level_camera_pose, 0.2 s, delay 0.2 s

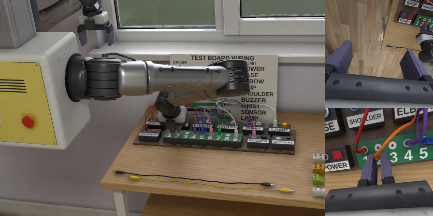R -31 900 1623, 13 88 46, 96 0 -26, 11. L -290 574 1724, 0 100 0, 96 0 -27, 94. Base. Camera 974, -4 45 89, 100 9 0
R492725656513588546596500474011 L427644681500600500596500473094 B500500500

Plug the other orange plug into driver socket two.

R493726659513588546596500474000
